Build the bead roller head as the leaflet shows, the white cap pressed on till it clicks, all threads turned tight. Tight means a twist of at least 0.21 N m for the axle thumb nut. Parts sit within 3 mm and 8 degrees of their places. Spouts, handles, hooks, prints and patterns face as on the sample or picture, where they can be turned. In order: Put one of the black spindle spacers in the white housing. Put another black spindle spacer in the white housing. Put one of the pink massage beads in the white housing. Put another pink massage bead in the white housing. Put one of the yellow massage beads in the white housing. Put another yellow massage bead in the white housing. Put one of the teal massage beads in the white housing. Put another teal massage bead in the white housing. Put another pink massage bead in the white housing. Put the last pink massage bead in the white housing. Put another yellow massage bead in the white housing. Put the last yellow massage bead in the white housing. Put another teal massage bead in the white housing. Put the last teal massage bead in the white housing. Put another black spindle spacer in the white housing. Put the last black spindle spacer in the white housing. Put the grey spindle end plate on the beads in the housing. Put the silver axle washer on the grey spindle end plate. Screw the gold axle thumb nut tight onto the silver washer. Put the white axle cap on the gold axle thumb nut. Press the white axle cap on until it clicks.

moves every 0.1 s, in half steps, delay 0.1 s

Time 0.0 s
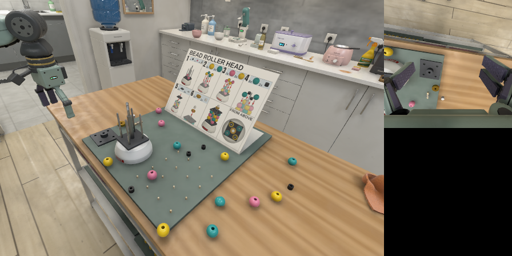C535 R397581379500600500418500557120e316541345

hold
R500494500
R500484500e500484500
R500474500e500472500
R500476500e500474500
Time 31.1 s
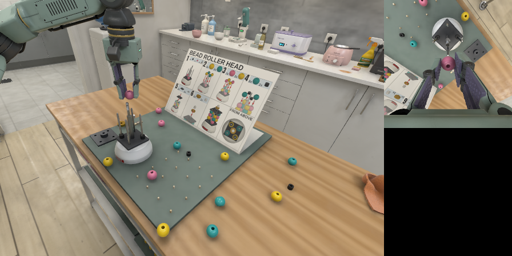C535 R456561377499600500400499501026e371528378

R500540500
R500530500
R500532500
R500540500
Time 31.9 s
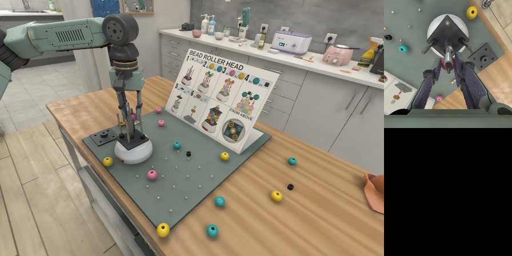C535 R456581377499600500400499501026e368537382

R500548500
R500540500
R500522500
hold
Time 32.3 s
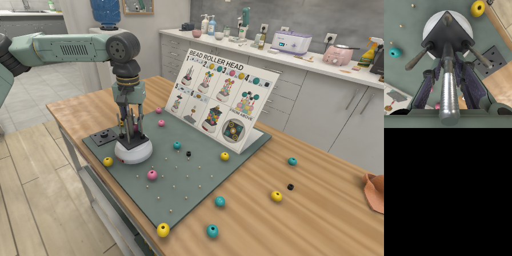C535 R456590377499600500400499501026e367541383

R500500500
hold
R500500500500500500510
R500500500500500500509
hold
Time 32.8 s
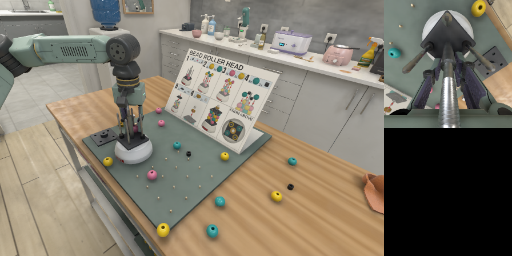C535 R456591377500600500400500501028e367542384

hold
R500496500
R500478500
R500458500
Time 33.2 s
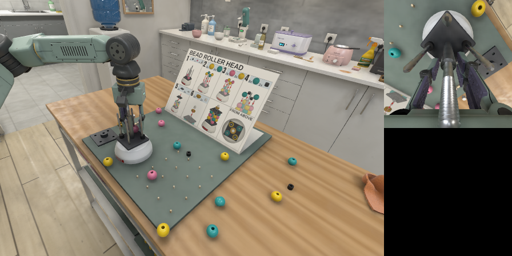C535 R456590377500600500400500501035e367541384

R500432500
R500410500
R500400500
R501398503500498500500
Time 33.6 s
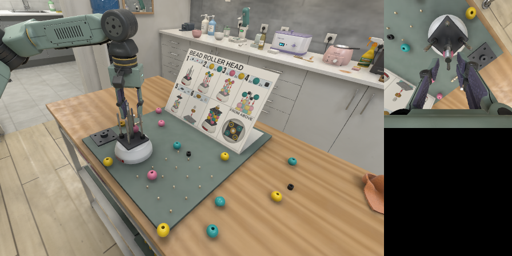C535 R456574377500600500400500501035e368536381

R502416515500490500500
R506436529500482500500
R509468547500474500500e516476489
R512494561500468500500
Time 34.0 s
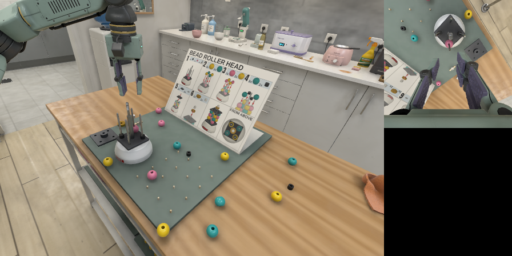C535 R457557382500600500400500492035e372528378

R512506566500464500500
R512510566502462501500
R512508566502462501500
R514508567503464499500
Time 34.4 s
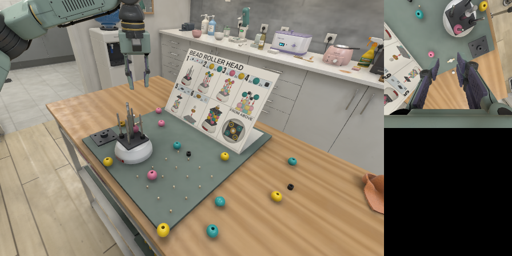C535 R459558396499600499406499465035e376526378

R513508564501464498500
R512508566501462498500
R512508566502464501500
R513508564502464501500
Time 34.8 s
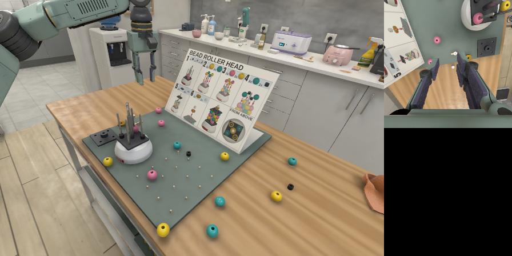C535 R462560410500600499420500440035e382527379

R513508564503464499500
R512510566503464499500
R511512563501464498500
R512514561500464500500
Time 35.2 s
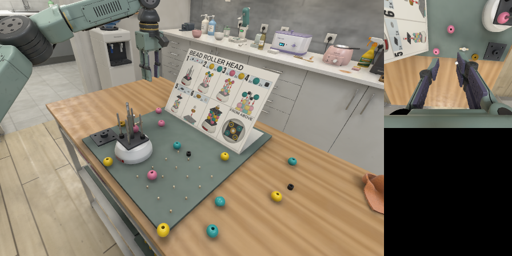C535 R465561424500600500439499421035e391529380

R512522554502464501500
R511532544503464499500
R506546532503462499500
R503558523502462501500
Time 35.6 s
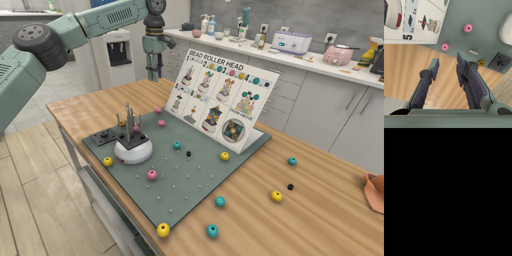C535 R467567435500600500463500407035e400533381

R502570513500464500500
R500580504500464500500
R500582500501464498500
R501580498501464498500
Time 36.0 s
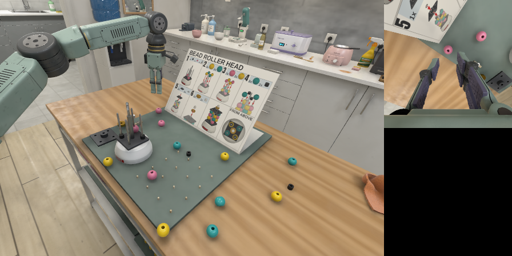C535 R467583437500600500490500401035e398539384

R501564498500472500500
R500548500500480500500
R500524500500490500500
R500506500500496500500
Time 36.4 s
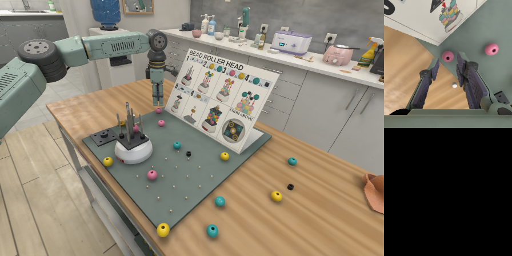C535 R467596437500600500509500400035e393544386

hold
hold
R497514501500500500508
R496528500e489506503
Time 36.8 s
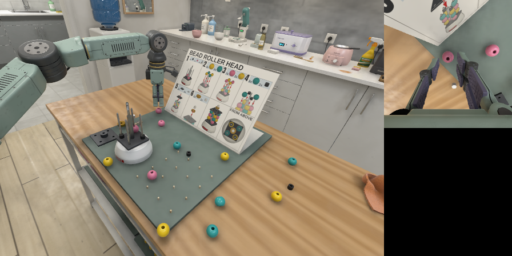C535 R467596437500600500510500400035e393544386

R496536500e491508504
R497534501e495508504
R500532500e495512504
R500528500
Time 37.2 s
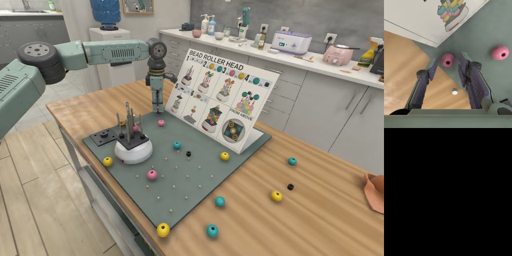C535 R467604437500600500510500400043e392546387

R500516500
hold
hold
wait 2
R500500500500502500475
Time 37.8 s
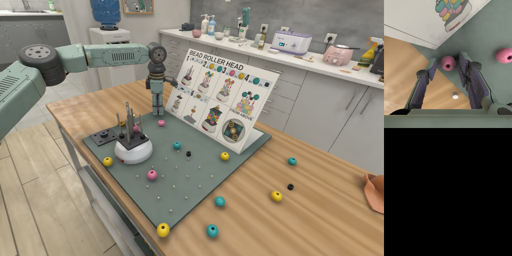C535 R467606437500600500510500400043e391547387

hold
R500500500500500500500
hold
hold
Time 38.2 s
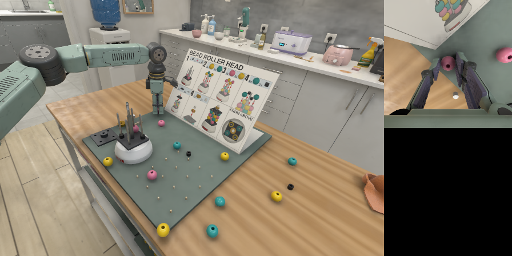C535 R467606437500600500509500400027e391547387

hold
hold
hold
R501490498
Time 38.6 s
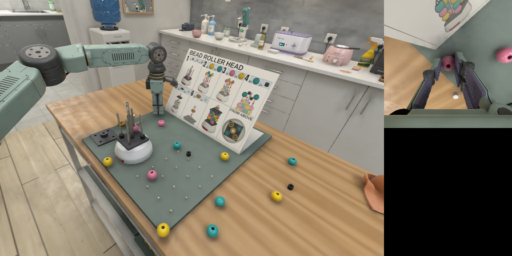C535 R467606437500600500509500400026e391547387

R500472496500498500500
R498456485500490500500
R494446468500480500500
R493444454500472500500
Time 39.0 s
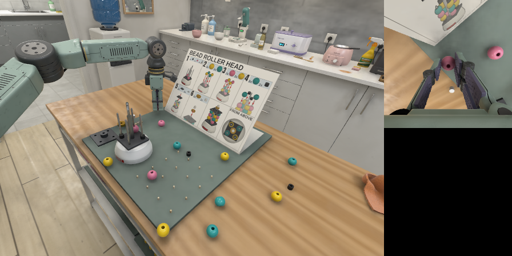C535 R466600435500600500515500401026e391545387

R493446442500466500500e468474490
R492448437497464501500e470480491
R490450438497464501500e474486493
R492448437497462501500e472488492
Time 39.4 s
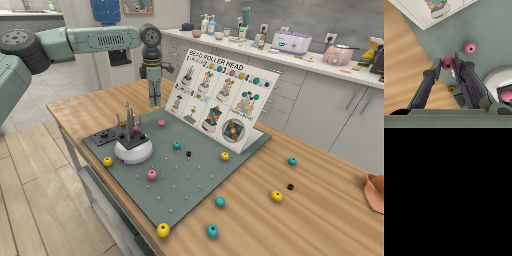C535 R464588422500600500539500408026e384538384

R492446437499462502500e478480489
R492446437499462502500e482486491
R492446437498462499500e482484491
R492448437498464499500e483472485
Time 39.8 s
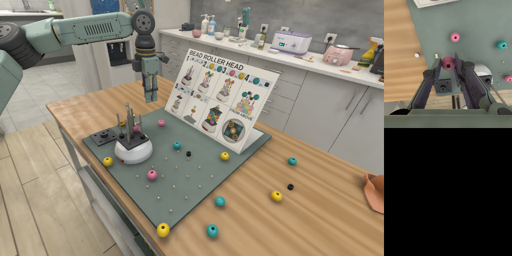C535 R463576408500600501563501423026e379534382

R492448437499464502500e491478488
R490448436499462502500e492484490
R492450437498462499500e491480488
R492452437498462499500e493486491
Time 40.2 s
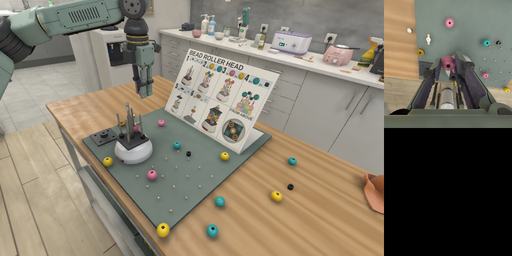C535 R461565394500600501582501443026e376529379

R490458431497462501500e495486490
R491470429497464501500e493488491
R490478427499464502500e496494495
R489486421499462502500e492490493
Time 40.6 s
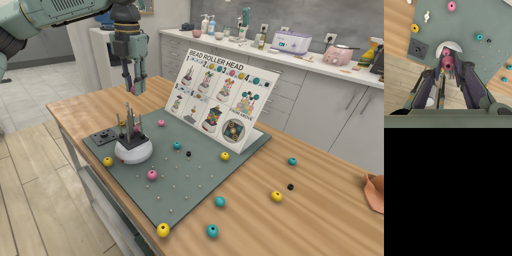C535 R459557379500600500595500468026e374526377

R489496421499462502500e493496496
R489500428498466499500e496500500
R493500442498474499500e499504502
R496500465497484501500e504504505
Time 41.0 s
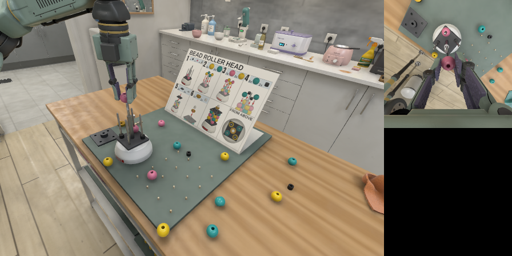C535 R456555363500600501600500494026e372525376

Re504504505
hold
R500500500500500500500
hold
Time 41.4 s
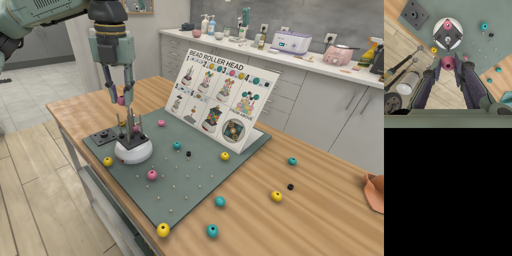C535 R456556360500600500600500499026e373525377

R500510500
R501528503
R501544503
R499550502
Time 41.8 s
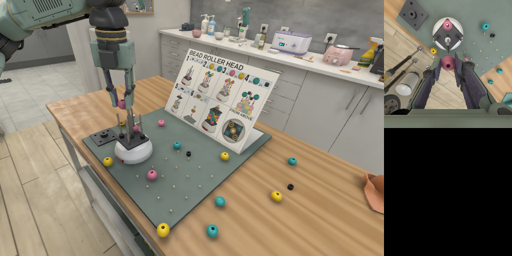C535 R456560360500600500600500499026e372526377

R499544502
R500532500
R500530500
R500536500
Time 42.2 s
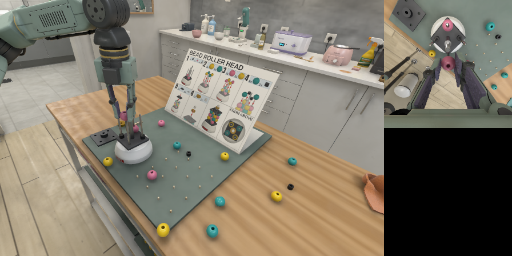C535 R456568360500600500600500499026e371530379

R500546500e496524511
R500554500e494528513
R500558500e496526511
R500556500e494524510
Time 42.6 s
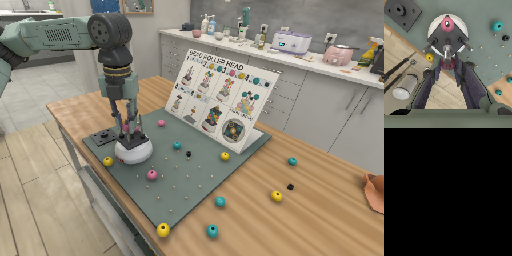C535 R456579360500600500600500499026e370534381

R500552500
R500546500
R500532500
hold
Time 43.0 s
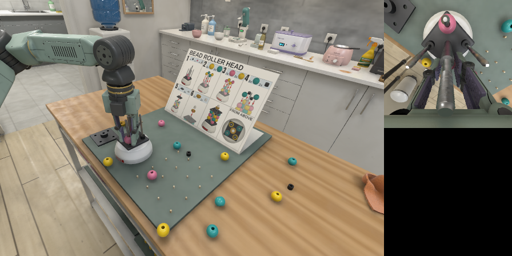C535 R456590360500600500600500499026e369539383

hold
hold
hold
R500500500500500500510
R500500500500500500509
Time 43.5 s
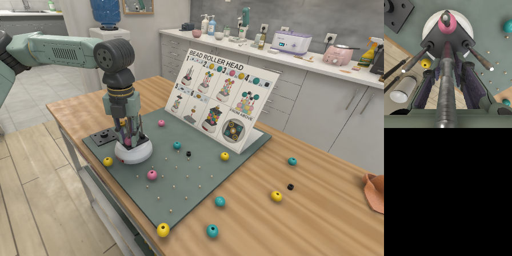C535 R456591360500600500600500499026e369539383

hold
hold
R500496500
R500480500
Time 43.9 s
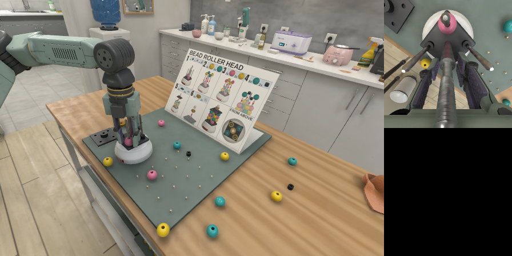C535 R456591360500600500600500499035e369539383

R500458500
R500430500
R500408500
R500398500e510462483
